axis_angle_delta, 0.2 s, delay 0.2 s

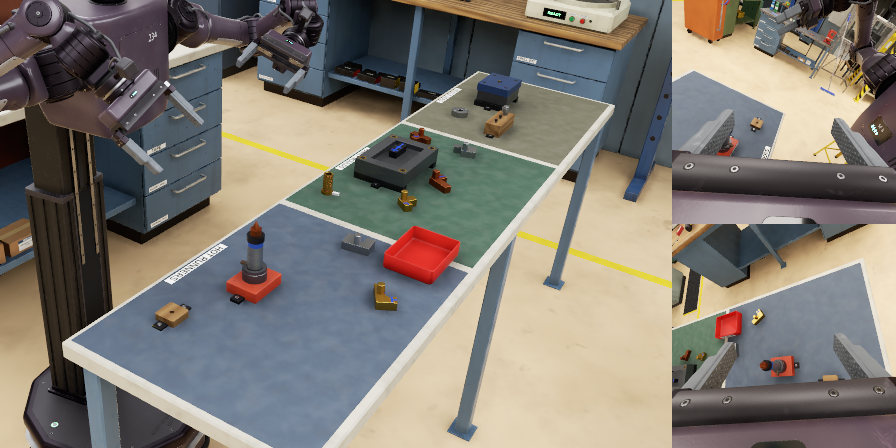R 419 -336 424, 69 22 -69, -14 -89 -43, 110. L 385 89 419, -8 -96 -28, -95 -2 31, 110. Base. Camera 1049 -1357 964, -27 83 -50, 93 35 8

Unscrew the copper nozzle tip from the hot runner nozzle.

right position: 3.6 8.0 -3.7; rotation: 0.63 0.77 -0.14 20.9
left position: 0.0 0.0 0.0; rotation: -0.64 -0.74 -0.21 0.1
base: 0.0 0.0 0.0
